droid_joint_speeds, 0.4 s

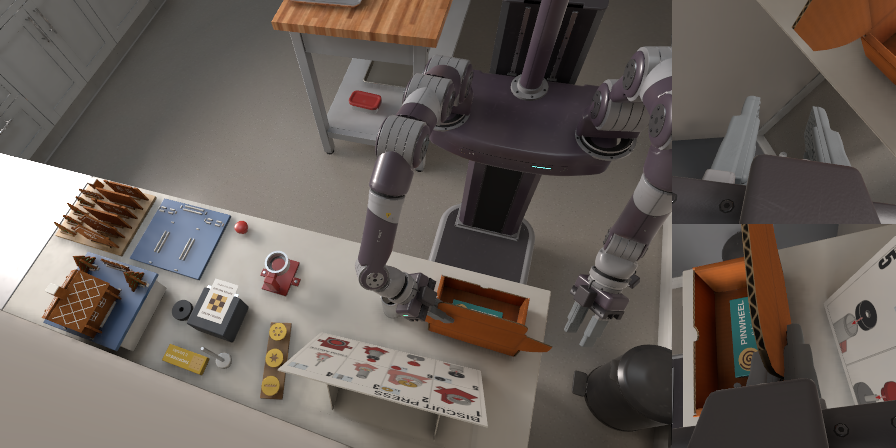R joints 4 60 1 79 -121 -61 46, 554 -55 1027, 0 75 -66, 100 -1 0, 7. L joints 10 23 36 111 -21 -34 -45, 506 221 1015, 68 -8 -73, -63 -57 -53, 38. Torso joints 817. Base. Camera 871 -38 2050, -40 -29 -87, -34 93 -16

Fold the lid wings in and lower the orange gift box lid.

[0.00, 0.00, 0.00, 0.00, 0.00, 0.00, 0.00, 1.00, 0.28, 0.64, -0.77, -0.22, -2.09, 0.11, 1.67, 0.59, 0.000, 0.000, 0.000, 0.000]
